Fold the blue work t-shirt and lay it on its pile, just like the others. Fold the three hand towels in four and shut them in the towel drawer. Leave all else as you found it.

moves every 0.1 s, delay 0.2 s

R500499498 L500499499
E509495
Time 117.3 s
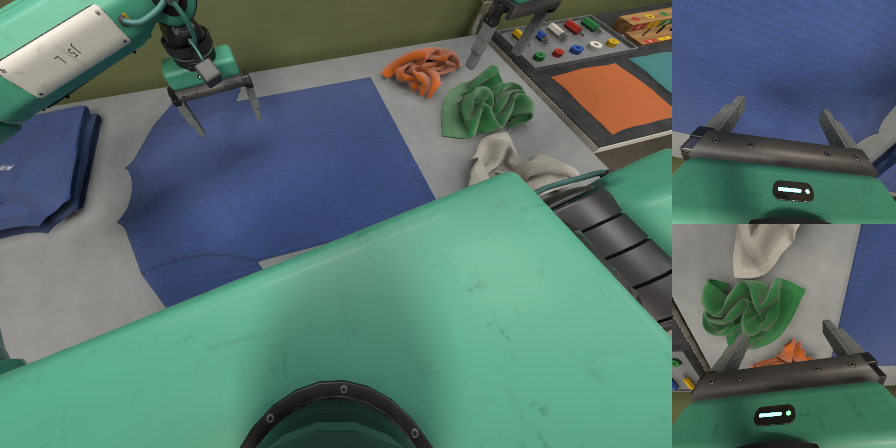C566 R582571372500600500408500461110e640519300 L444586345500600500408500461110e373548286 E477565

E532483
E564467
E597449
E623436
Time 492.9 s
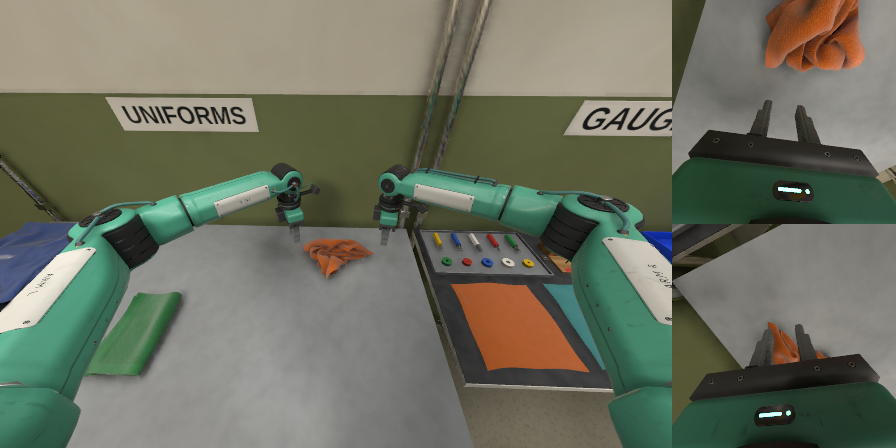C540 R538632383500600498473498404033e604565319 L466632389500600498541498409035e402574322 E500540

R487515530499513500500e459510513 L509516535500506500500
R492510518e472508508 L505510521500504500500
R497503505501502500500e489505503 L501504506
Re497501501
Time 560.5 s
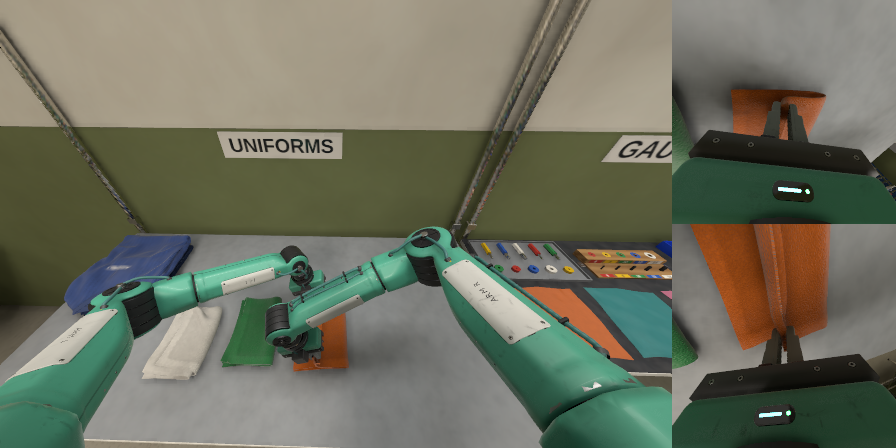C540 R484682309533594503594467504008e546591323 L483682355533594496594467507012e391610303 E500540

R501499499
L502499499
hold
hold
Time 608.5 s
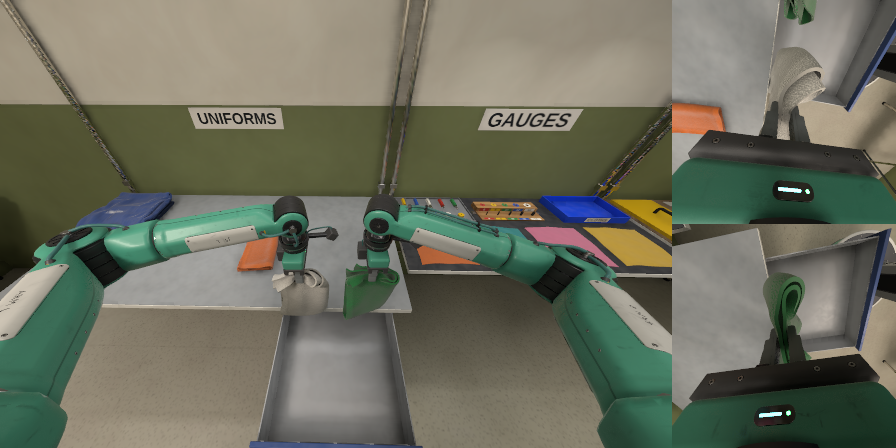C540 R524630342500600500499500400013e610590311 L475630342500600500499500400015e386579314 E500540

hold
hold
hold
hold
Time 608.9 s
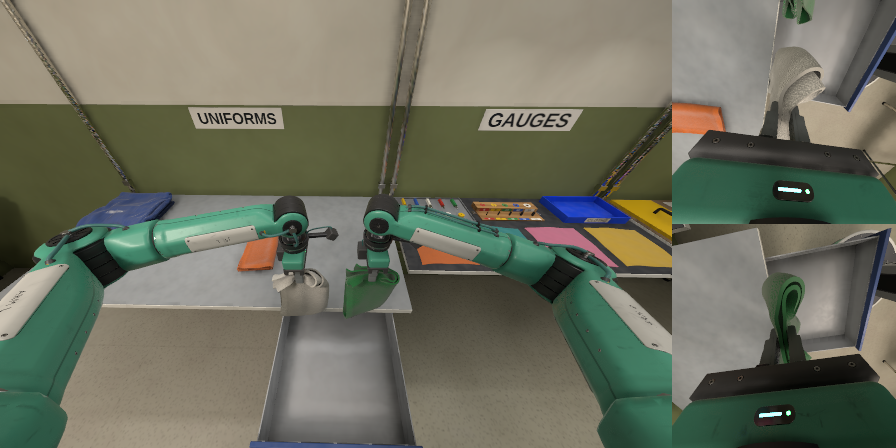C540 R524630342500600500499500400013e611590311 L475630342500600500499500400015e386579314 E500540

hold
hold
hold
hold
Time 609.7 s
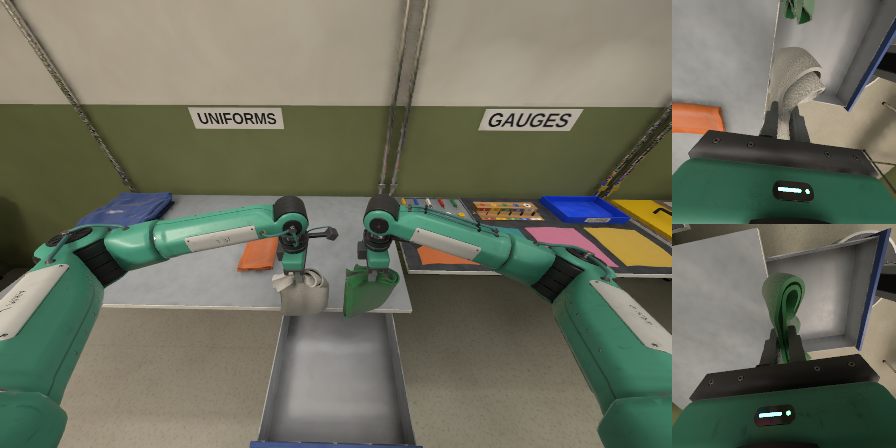C540 R524630342500600500499500400013e610590311 L475630342500600500499500400015e386579314 E500540

hold
hold
hold
hold
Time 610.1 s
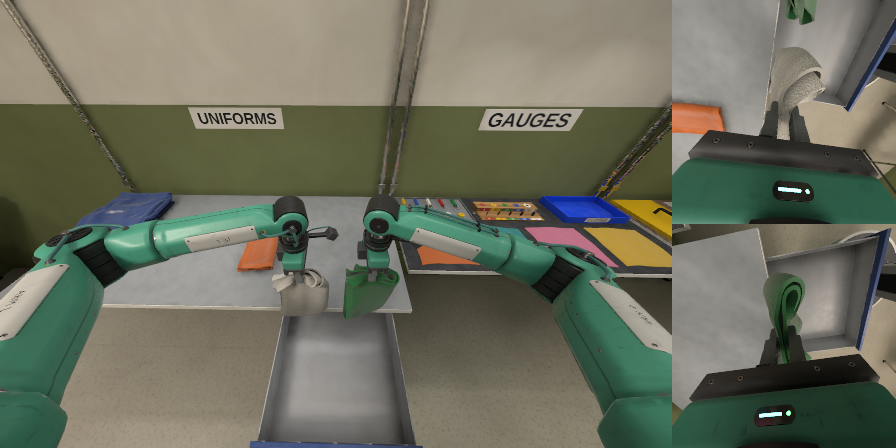C540 R524630342500600500499500400013e610590311 L475630342500600500499500400015e386579314 E500540

hold
hold
hold
hold
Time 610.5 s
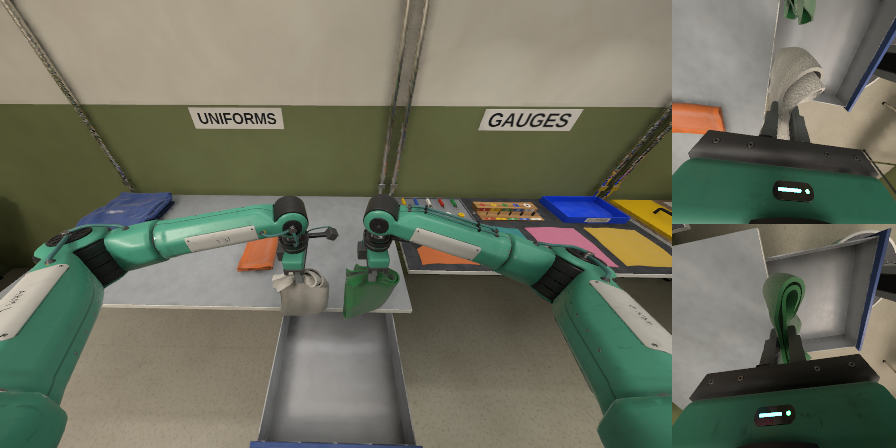C540 R524630342500600500499500400013e610590311 L475630342500600500499500400015e386579314 E500540

hold
hold
hold
R500513495 L500513495
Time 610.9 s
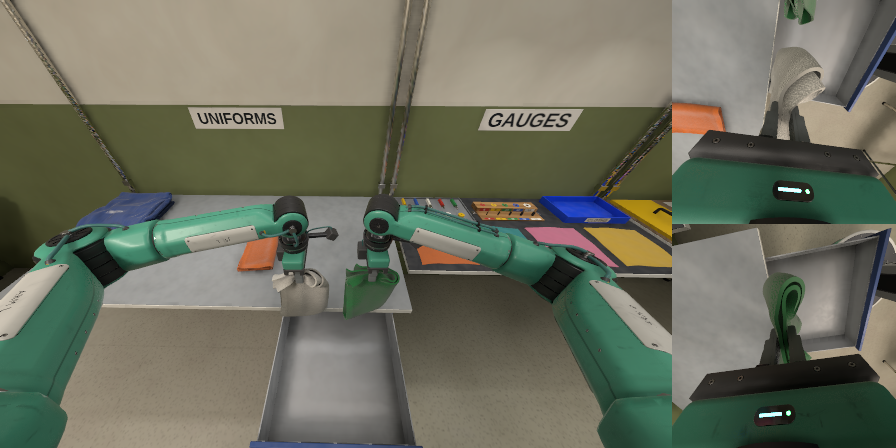C540 R524630342500600500499500400013e610590311 L475630342500600500499500400015e386579314 E500540

R499528492500501500500 L501528492500501500500
R499535492 L501534492
R500534493500501500500 L501533493500501500500
R500534494 L500534494
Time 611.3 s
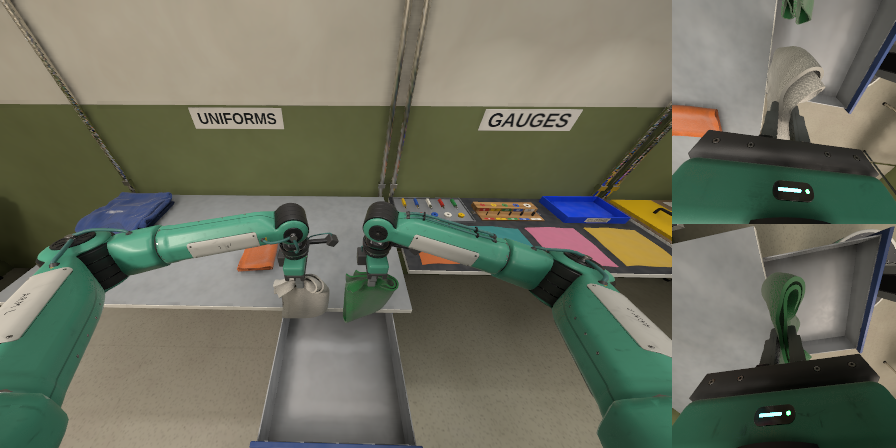C540 R524638340500600500499500400013e611595309 L475638341500600500499500400015e386584313 E500540

R500533495 L500534495
R500533496 L500533497
R500534497 L501533498
R500534498 L500534498
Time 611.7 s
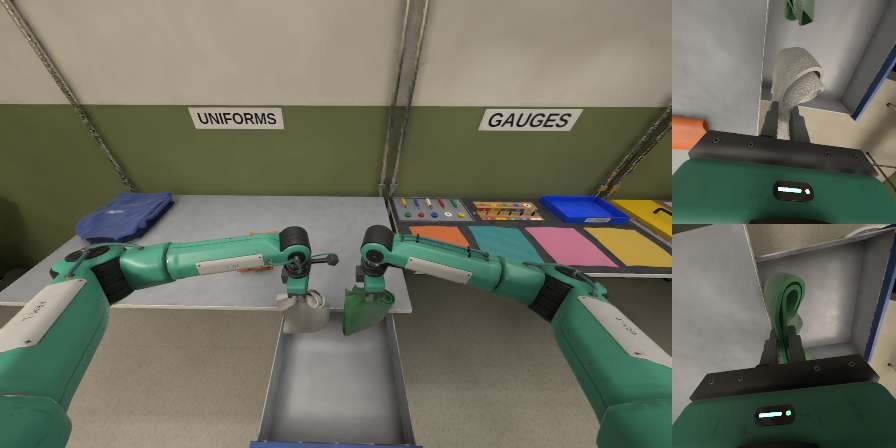C540 R524653339500600500498500400013e611602305 L475653339500600500498500400015e387591311 E500540

R500534498 L500534498
R500534498 L500533498
R500533497 L500533496
R500532493e496511495 L499533493
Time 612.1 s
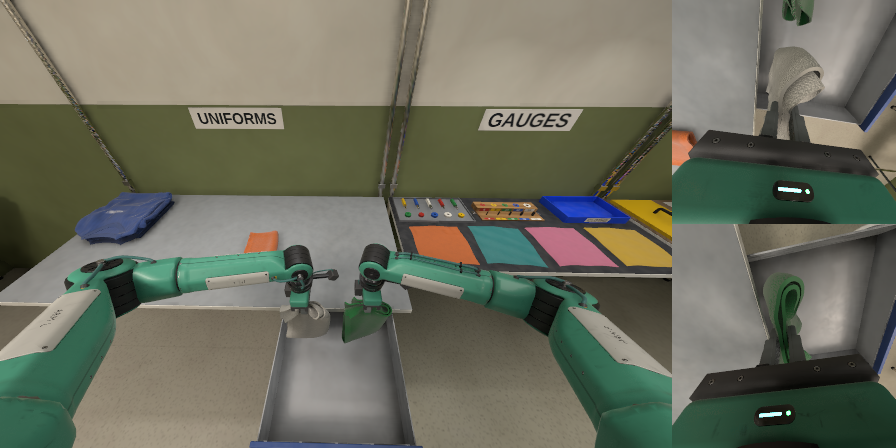C540 R524669338500600500498500400013e609608303 L475669339500600500498500400015e389598309 E500540

R500530491 L500530491501501500500
R500518492 L500518493
R500505496 L500505497500500500500
hold
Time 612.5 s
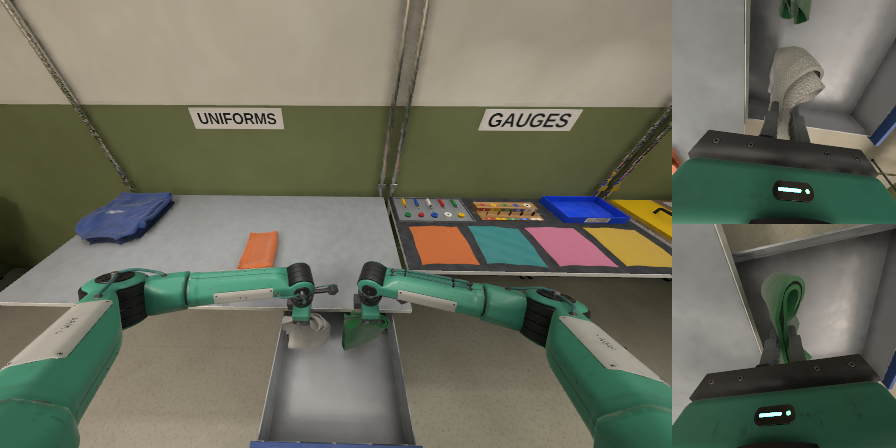C540 R524682336500600500498500400013e608613300 L475683336500600500497500400015e390604307 E500540

hold
hold
hold
R500499499 L500498499
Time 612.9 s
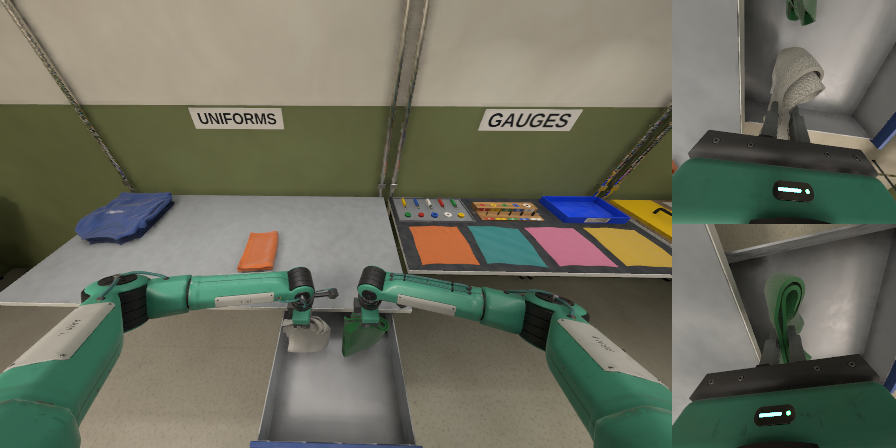C540 R524683336499600500498500400013e608613300 L475683336500600500498500400015e390604307 E500540

hold
L500498499
hold
hold
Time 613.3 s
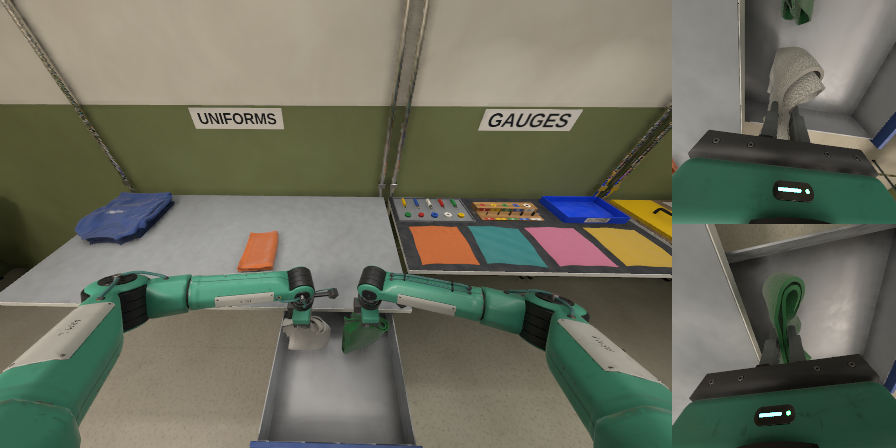C540 R524683336499600500498500400013e608613300 L475683336500600500498500400015e390604307 E500540

hold
hold
hold
hold
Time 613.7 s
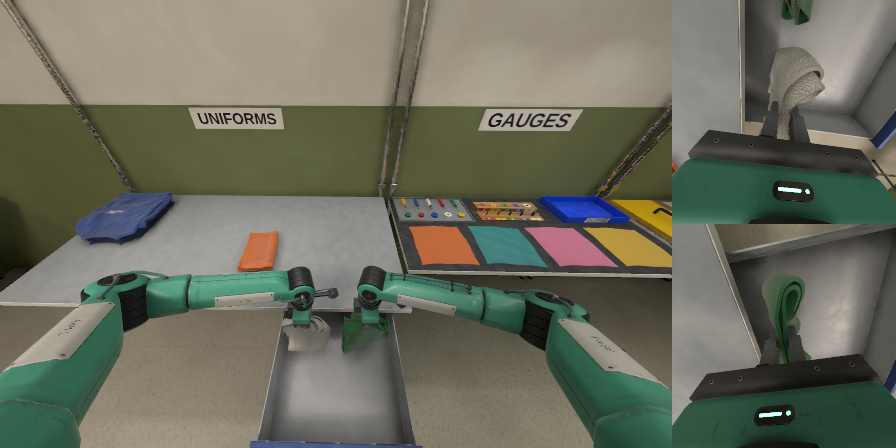C540 R524683336499600500498500400013e608613300 L475683336500600500498500400015e390604307 E500540

hold
hold
hold
hold
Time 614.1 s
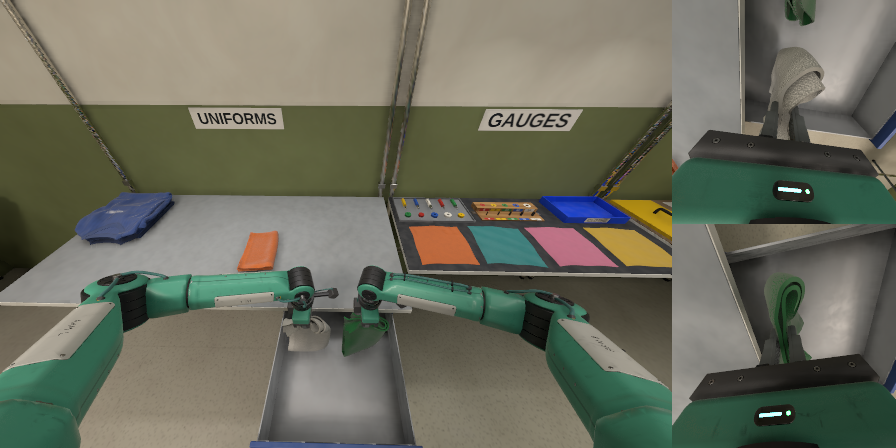C540 R524683336499600500498500400013e608613300 L475683336500600500498500400015e390604307 E500540

R500503493500501499500 L500503492
R500507486 L500507486
R499509482 L499509483
R499508483 L499509483
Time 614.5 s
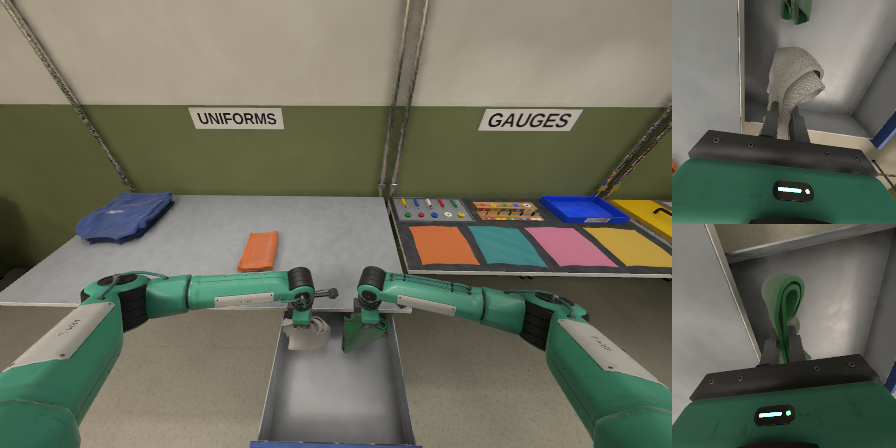C540 R524684334500600500497500400013e609614299 L475684334500600500498500400015e390605306 E500540

R500509483 L500510482
R500510483 L500510482
R500509483 L500509483
R500509483 L500509483
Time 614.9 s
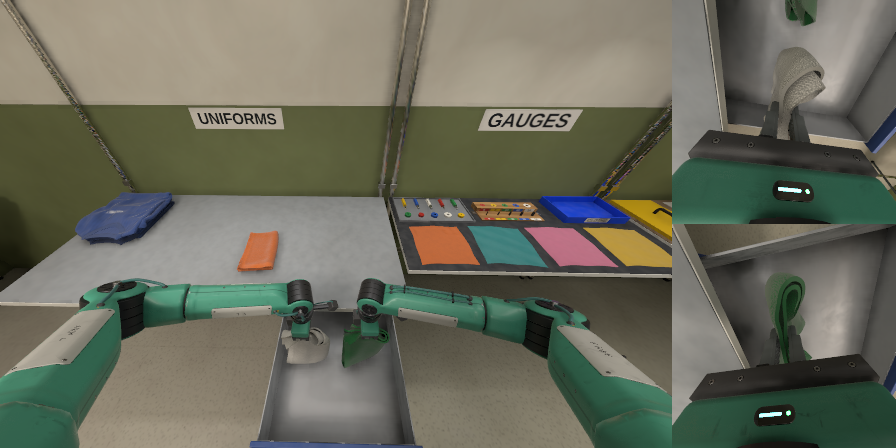C540 R523688327500600500497500400013e610617296 L475688327500600500498500400015e389608303 E500540

R500509483 L500509483
R500509483 L499509483
R500510482 L499510483
R500511483 L500510484
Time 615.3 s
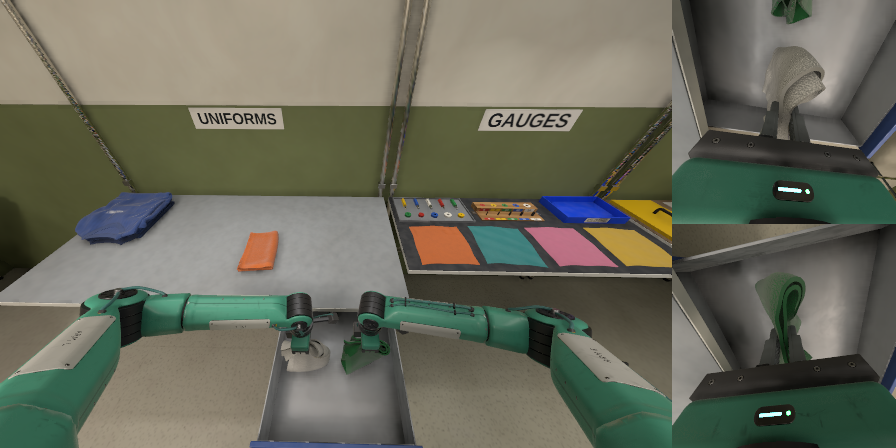C540 R523693320500600500497500400013e610620294 L475693320500600500498500400015e388611301 E500540

R500511484 L501510484500500499500
R500511485 L501511484
R500512485 L500512485
R500513485 L500512485e502505498
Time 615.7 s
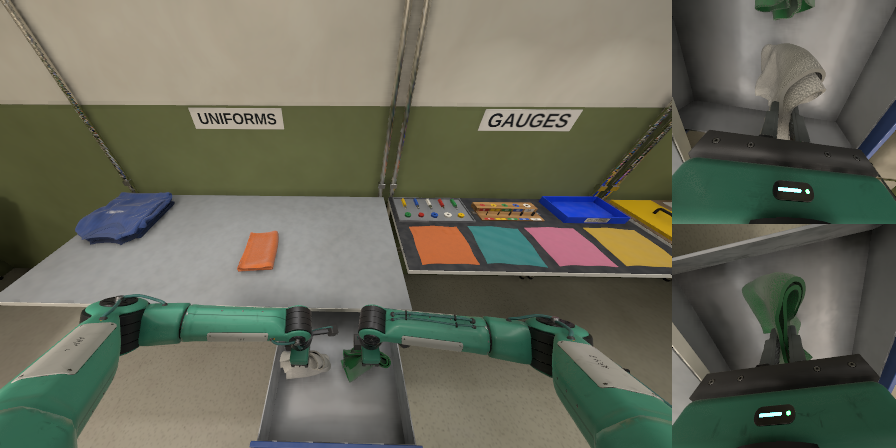C540 R523698313500600500497500400013e611623290 L475698314500600500498500400015e388614298 E500540

R500513485 L500513485
R500512486e498505497 L500513486
R499513486e498504497 L500513487
R499513486 L499513486
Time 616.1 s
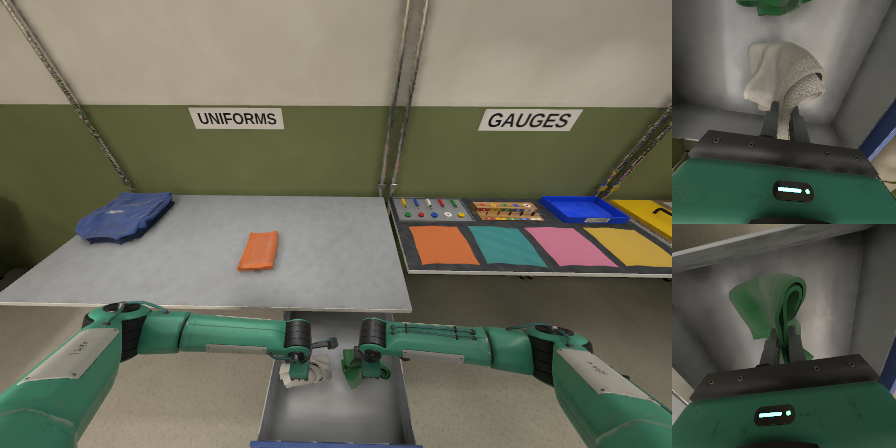C540 R523703307500600500497500400013e611625288 L475703307500600500498500400015e388617297 E500540

R500513486 L499513486
R501514486 L500513486
R500514486 L501513486
R500513487 L500514487
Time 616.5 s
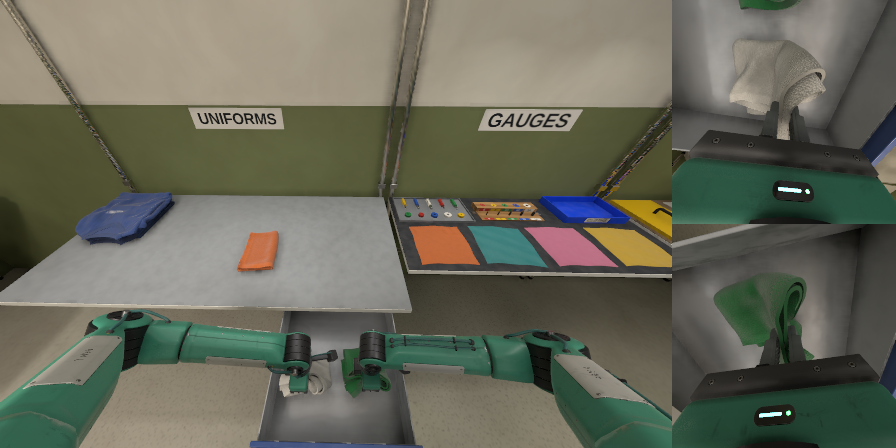C540 R523710302500600500497500400013e610628285 L475710302500600500498500400015e389621294 E500540

R500513487 L500514487
R500514487 L500514487
R500514487 L500514487
R501513488 L500513488
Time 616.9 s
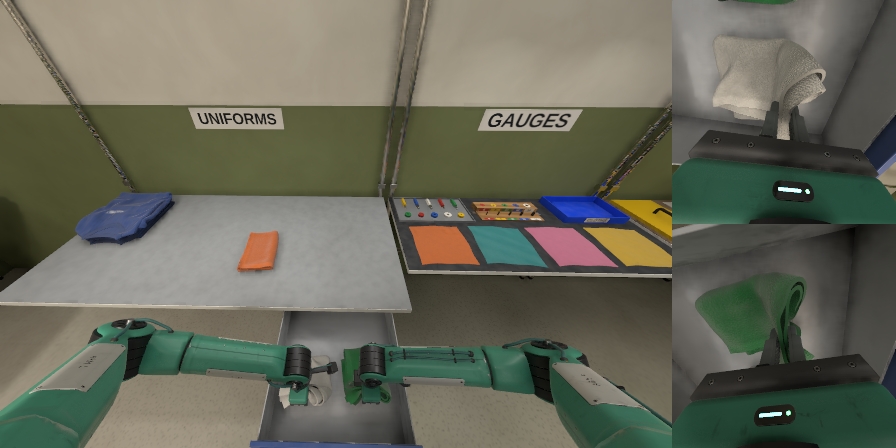C540 R523716296500600500497500400013e609631282 L475716297500600500498500400015e390625291 E500540

R500508492 L500507493
L500502497
hold
L500499499
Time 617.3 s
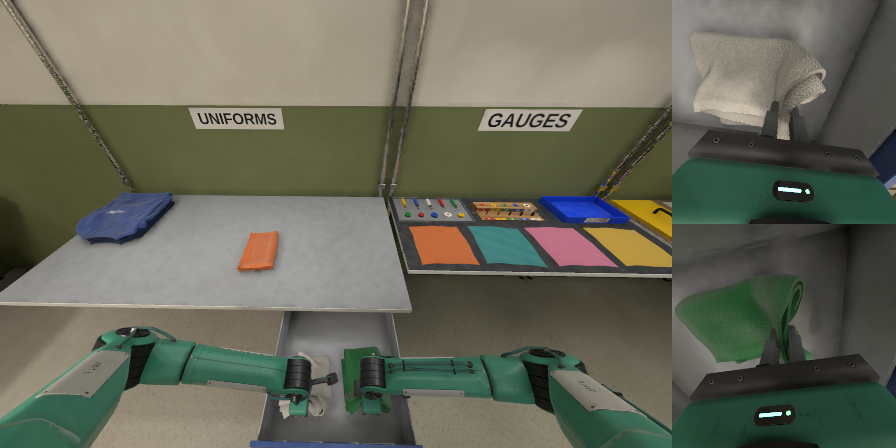C540 R523721293500600500497500400013e609633280 L475720293500600500498500400015e390627289 E500540

hold
hold
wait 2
R500487506 L500487506
R500475513 L500475513
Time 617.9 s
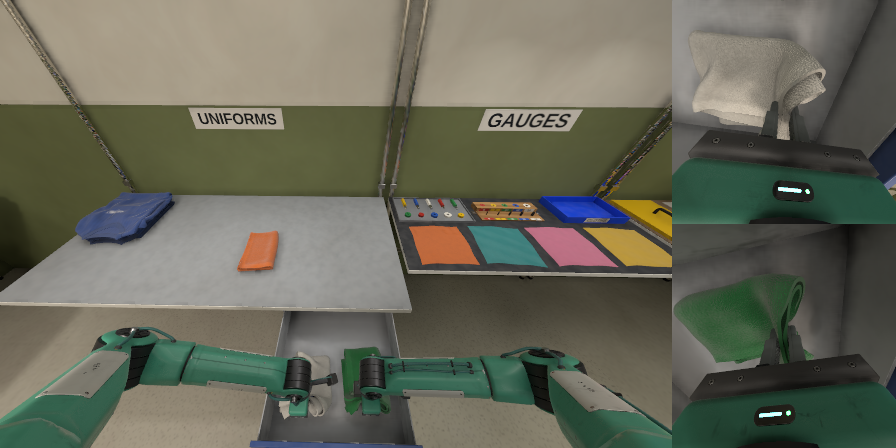C540 R523720293500600500497500400013e609633280 L475720293500600500498500400015e390627289 E500540

R500471517 L500471517
R501472517 L500473518
R500473518 L500473518
R500474519 L500474519
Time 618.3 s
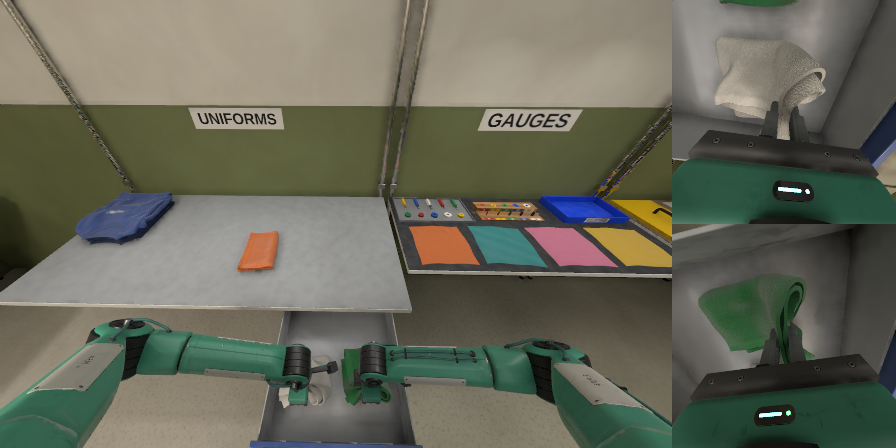C540 R523709299500600500497500400013e611628284 L475709300500600500498500400015e388621293 E500540

R500475520 L500475520
R500475521e500486515 L500476521
R500476523 L500476522
R500477524 L500477523
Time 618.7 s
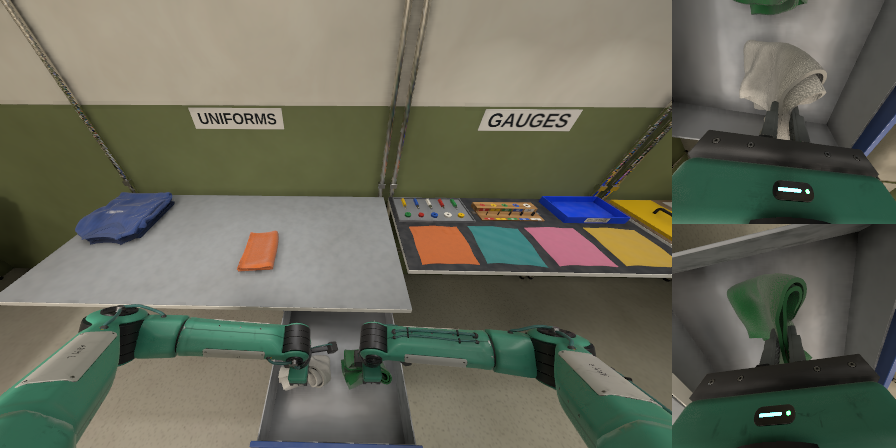C540 R523699308500600500497500400013e612623289 L475699308500600500498500400015e387615297 E500540

R500478524 L501478525
R500478525 L500479526e503484513
R499480526 L500481526
R500482526 L500482526
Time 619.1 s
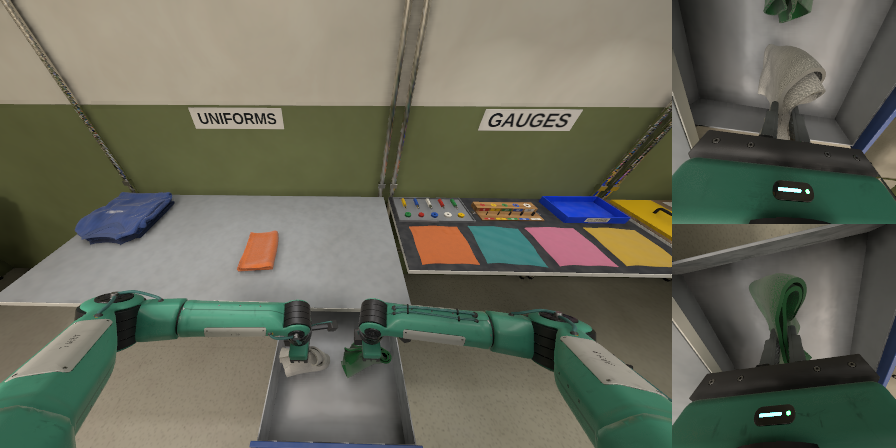C540 R523689319500600500497500400013e611618295 L475689319500600500498500400015e387609302 E500540

R500483527 L500483527
R500484528 L501484528
R500486529 L501487529
R501490530 L500490530501500501500
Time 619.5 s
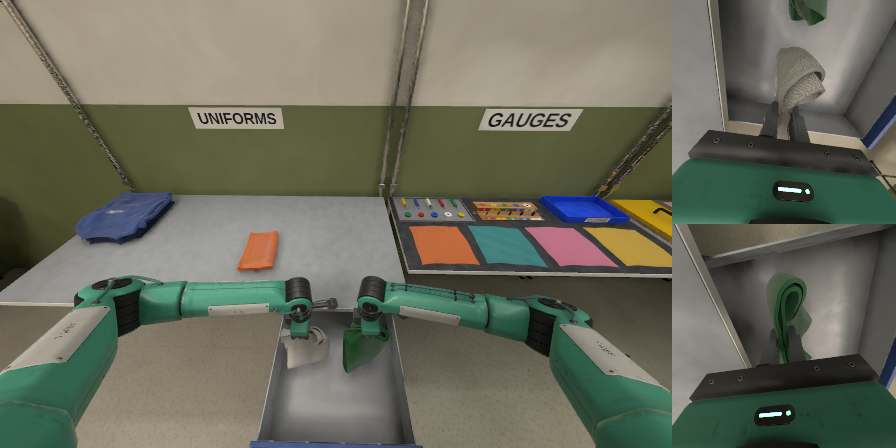C540 R523682331500600500497500400013e609614299 L475682331501600500498500400015e389604306 E500540

R501497530 L500496530
R500502528 L500502529
R500502517 L499503517
R500500505 L500500505
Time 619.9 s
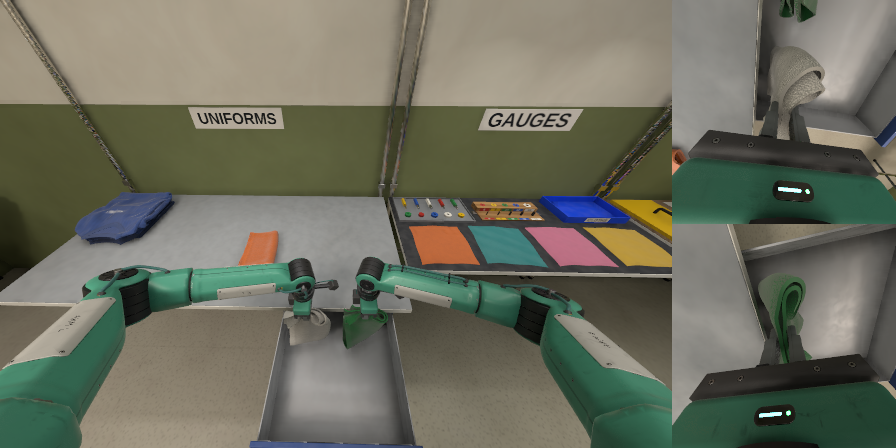C540 R524681344500600500497500400013e605611303 L475680344500600500498500400015e392602309 E500540

hold
hold
hold
hold
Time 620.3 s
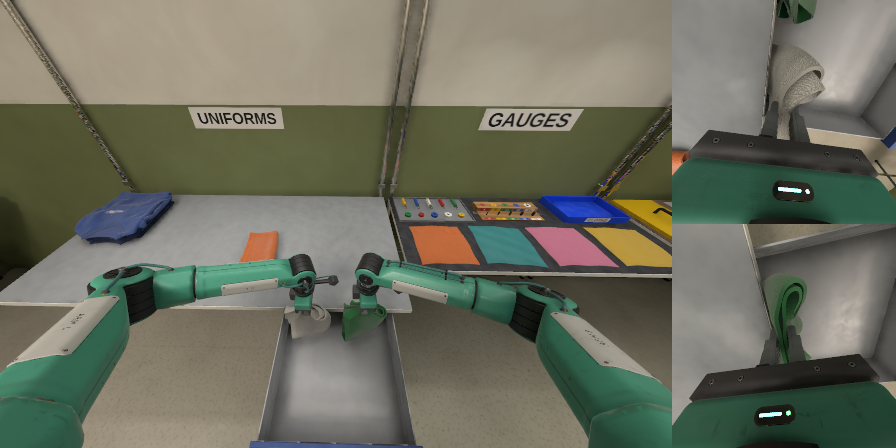C540 R524681346500600500497500400013e605611303 L475681346500600500498500400015e393602309 E500540

L499500499
L499500499
L500500499
hold
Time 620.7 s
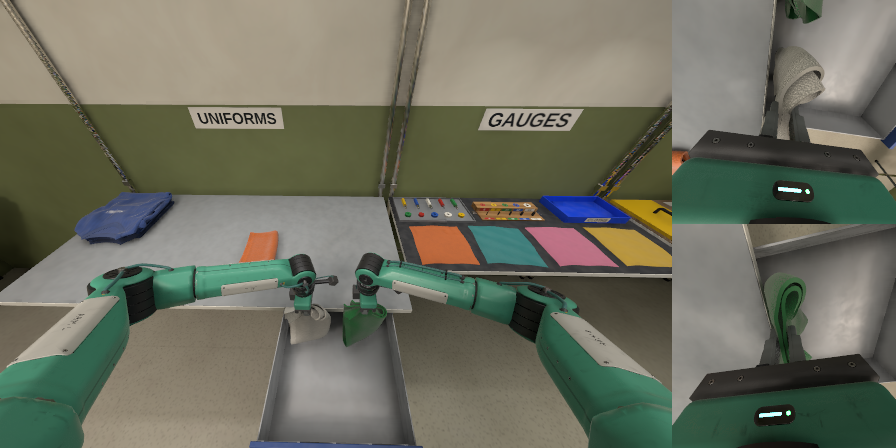C540 R524681346500600500497500400013e605611303 L475681346500600500498500400015e393602309 E500540

hold
hold
hold
hold
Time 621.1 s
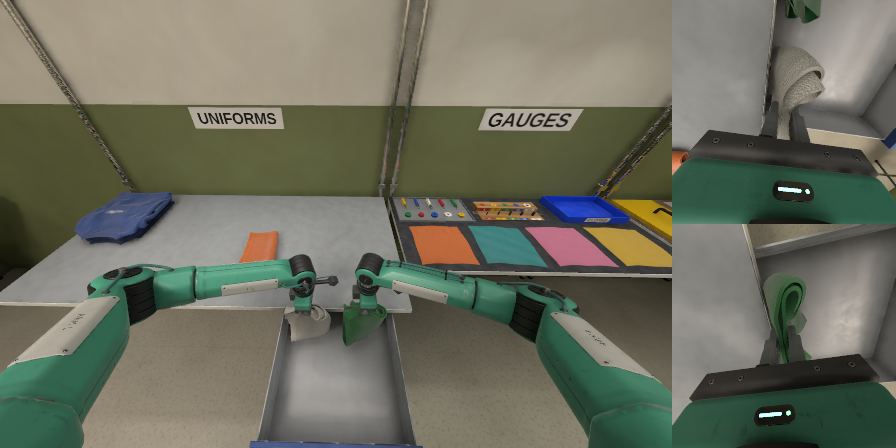C540 R524681346500600500497500400013e605611303 L475681346500600500498500400015e393602309 E500540

hold
hold
hold
hold
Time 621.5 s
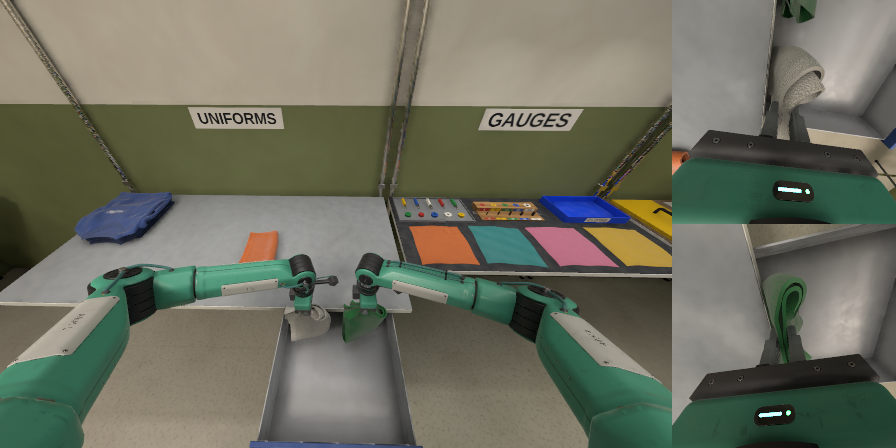C540 R524681346500600500497500400013e605611303 L475681346500600500498500400015e393602309 E500540

hold
R500508499 L500507499
R499516499 L499516500
R500518499e494504500 L499517499
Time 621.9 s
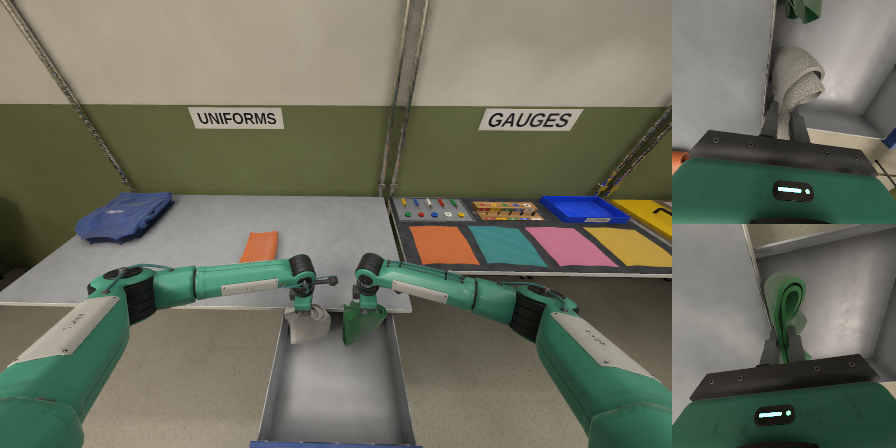C540 R523682346500600500497500400013e605612303 L475682346500600500498500400015e393603309 E500540

R500514499 L499513499500500499500
R500510495 L500510494
R500507489 L500507489
R500505483 L500504484
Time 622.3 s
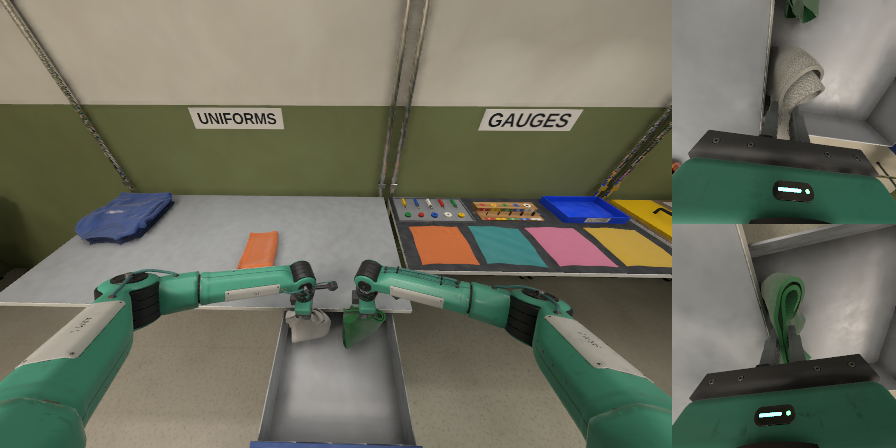C540 R523689345500600500497500400013e603614302 L475689345501600500498500400015e394606308 E500540

R500504479 L500504480
R500504479 L500505478
R500505480 L500505479
R500506481 L500505481
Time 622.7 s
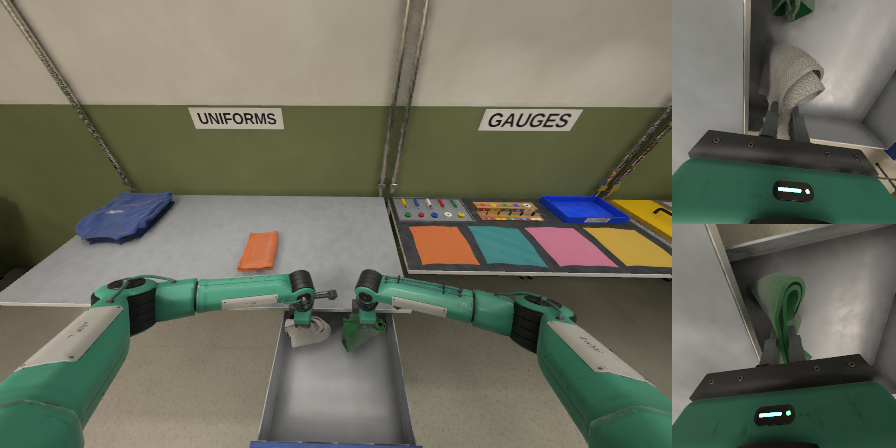C540 R523692337500600500497500400013e606616300 L475692338501600500498500400015e392608306 E500540

R500505482 L500505482
R500505482 L500506482
R500506482 L500506482
R500506483 L500506483
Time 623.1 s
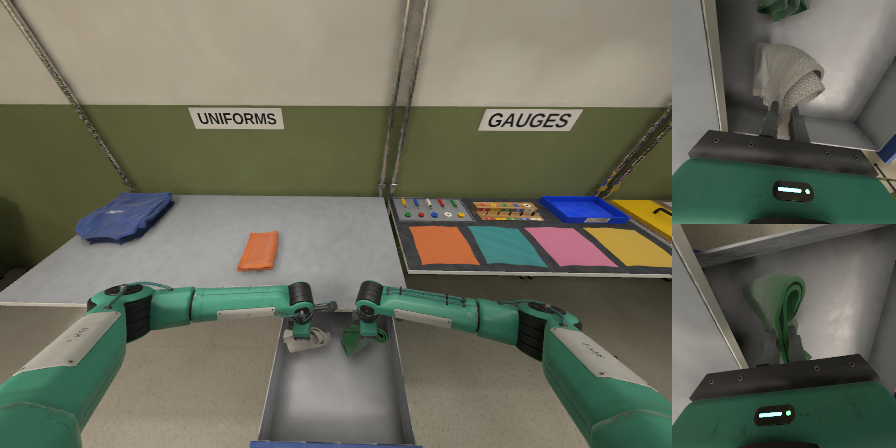C540 R523695330500600500497500400013e607618297 L475695330500600500498500400015e391610303 E500540

R500506483 L500506483
R500507483 L500507483
R500508483 L500507483
R500508484 L500507484
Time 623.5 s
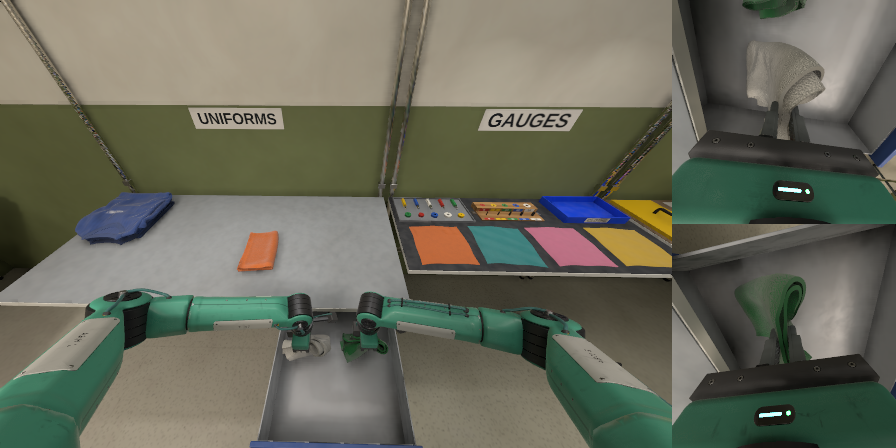C540 R523698323500600500497500400013e609621294 L475698323500600500498500400015e389612301 E500540

R500509484 L500508484
R500509484 L500509484
R500509484 L500509484
R500510484 L500510484
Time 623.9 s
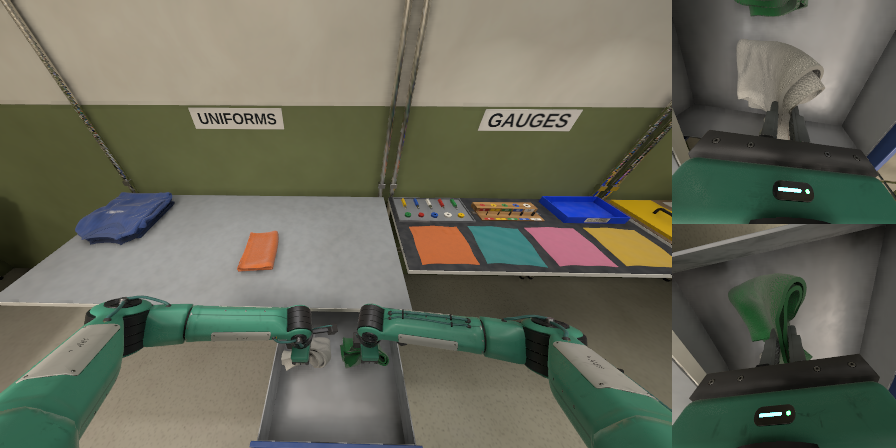C540 R523702316500600500497500400013e609623291 L475702317500600500498500400015e389615299 E500540

R500510485 L500510485
R500510484 L500510485
R500510484 L500510484
R500510485e500503497 L500510484
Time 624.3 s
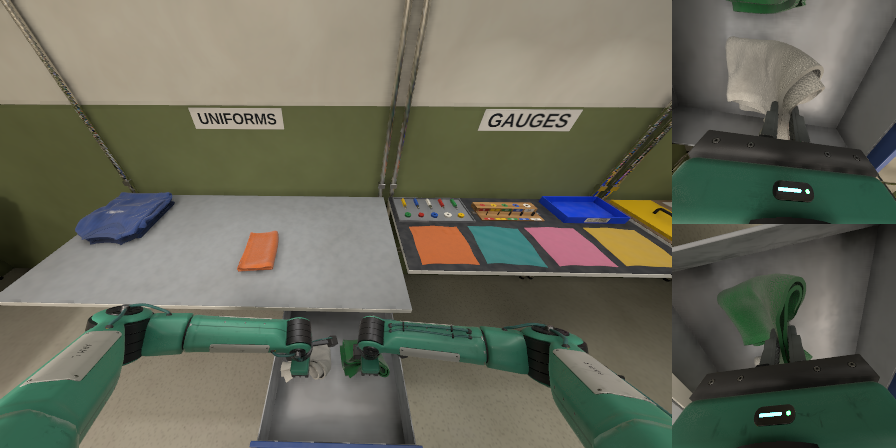C540 R523707310500600500497500400013e609626288 L475706310500600500498500400015e389618296 E500540

R500510485 L500510485
R500510485 L500510485
R500510485 L500510486e502504498
R500510485 L500510485
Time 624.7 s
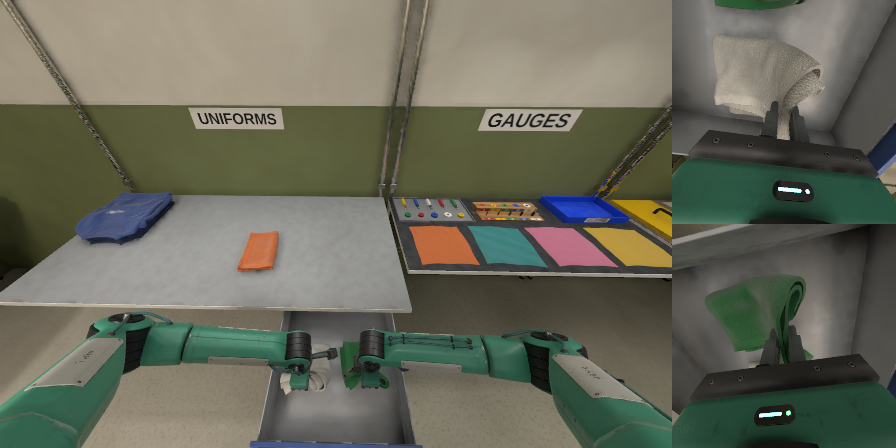C540 R523711304500600500497500400013e609628286 L475711304500600500498500400015e389621293 E500540

R500511485 L500510485
R500511485 L500510485
R500510486 L500511486
R500511486 L500511486
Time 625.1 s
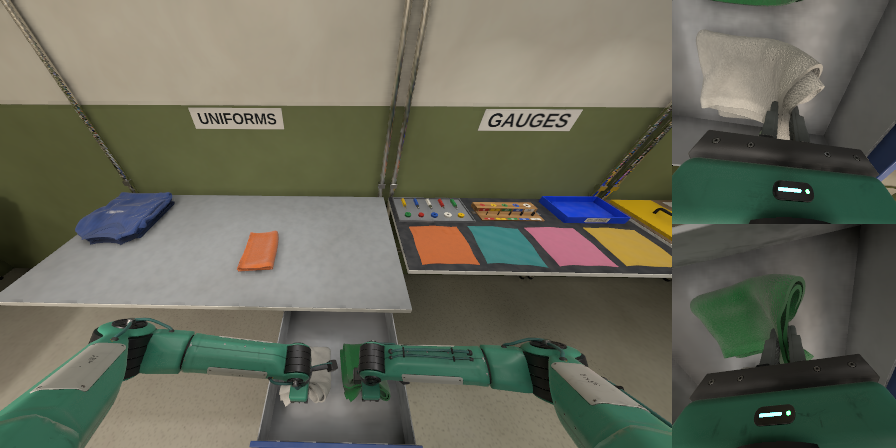C540 R523716298500600500497500400013e609631283 L475716298500600500498500400015e390624292 E500540

R500511487 L500510486
R500506491 L500506491
hold
hold
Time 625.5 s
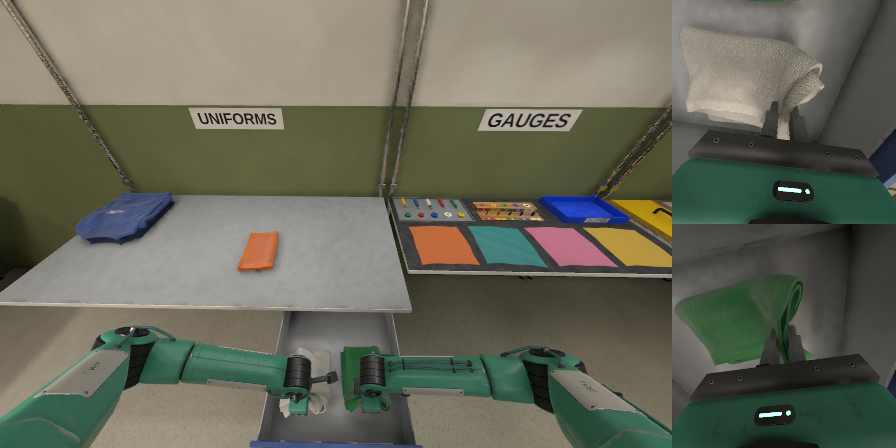C540 R523720293500600500497500400013e609633280 L475720293500600500498500400015e390627289 E500540

hold
hold
hold
hold
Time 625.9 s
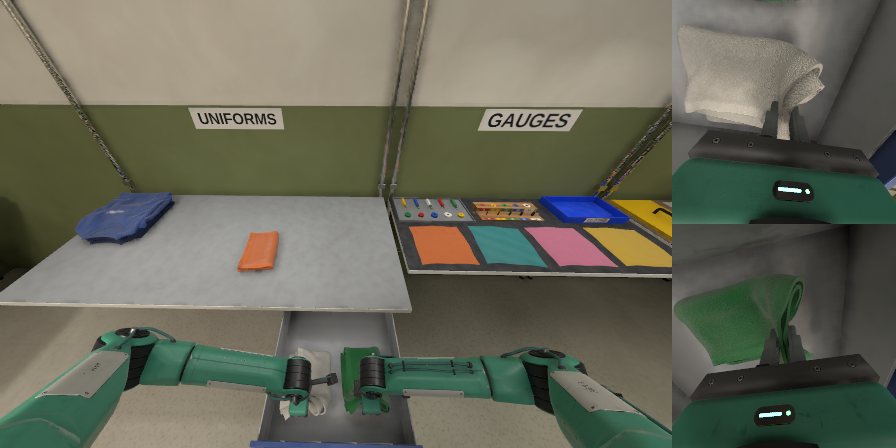C540 R523720293500600500497500400013e609633280 L475720293500600500498500400015e390627289 E500540

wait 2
R500503496 L500503497
R500507493500499500500 L500507494
R500509492 L500509492
R500509493 L500509493
R500509493 L499509493
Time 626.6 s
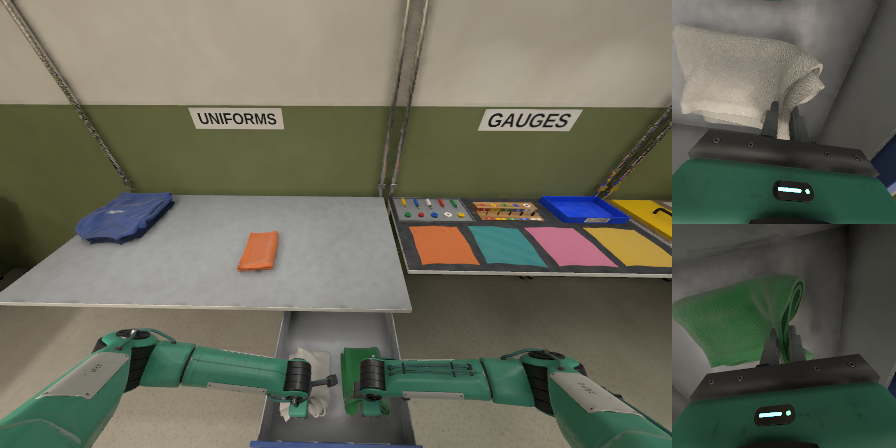C540 R523723291500600500498500400013e608634279 L475722292500600500498500400015e391628288 E500540

R500509493 L499509494
L500505496
hold
hold
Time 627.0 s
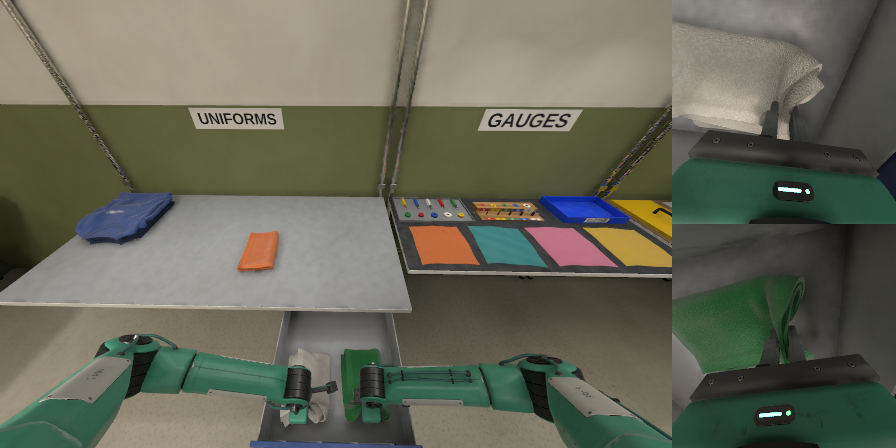C540 R523727289500600500498500400013e608636277 L474727289500600500498500400015e392630287 E500540

R500500499
R500500499
hold
R500499499499500500514 L500500498499500501512
R501499498498500500500 L500500497497500501500
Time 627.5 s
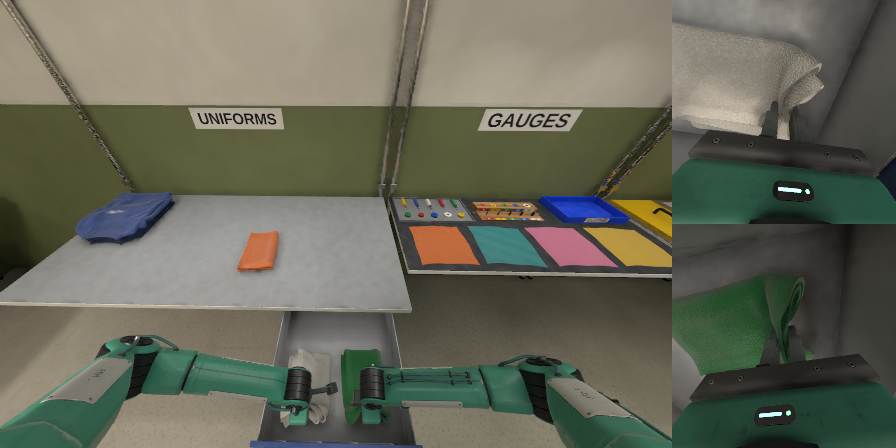C540 R523727289500600500498500400013e607636277 L474727289500600500498500400015e392630287 E500540

R501499496495501500512 L500499496495500500512
R500498493491501500500 L500497493492500500500
R499497491488500500505 L500497490489500500505
R499496489487500500500 L500497489487500500500
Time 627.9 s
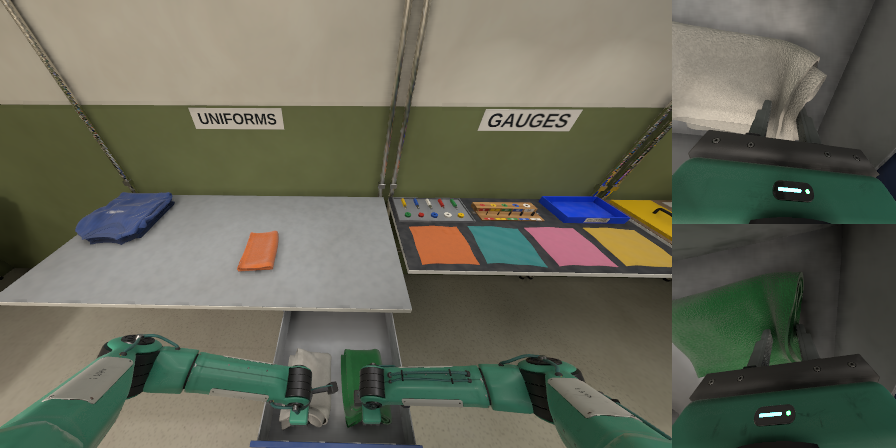C540 R523727288500600495497495400039e607635278 L474727288500600494498494400039e392630288 E500540

R500496488487500500500 L500496488487500500500
R500496488488500500500 L500496488487500500500
R500497490490500500500 L500497490489500500500
L500498494
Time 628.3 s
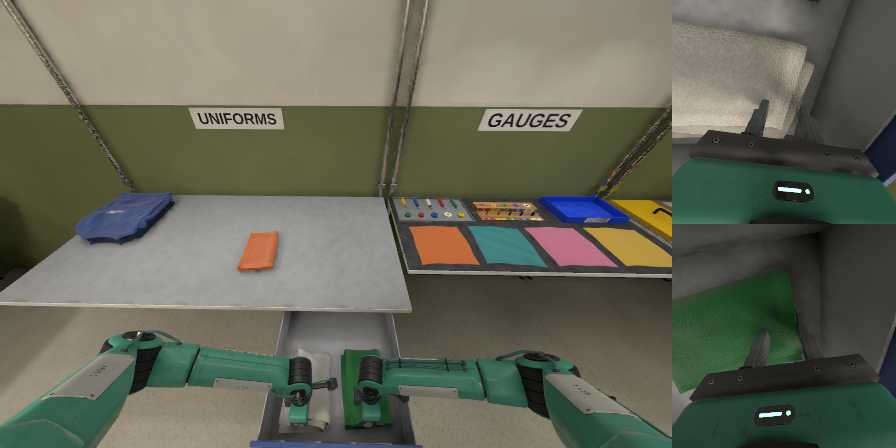C540 R523725283500597476498476403044e606635279 L474725283500597476498476403044e393629289 E500540

R500499498498500500503 L500499498499500500503
hold
hold
hold
